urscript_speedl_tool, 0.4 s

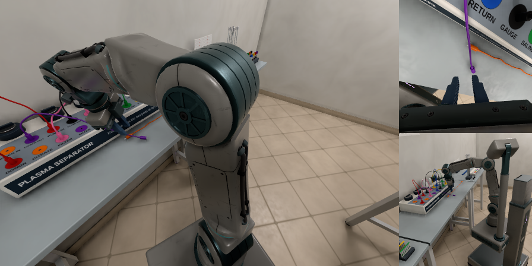R -259 350 394, 14 96 25, 7 -26 96, 24. Base. Camera 452, 0 69 73, 100 0 0

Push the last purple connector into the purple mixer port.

speedl(in_tool([-0.004, 0.044, 0.113, -0.05, -0.32, -0.29]), a=5)
rq_move(199)
set_base([0.000, 0.000, 0.000])
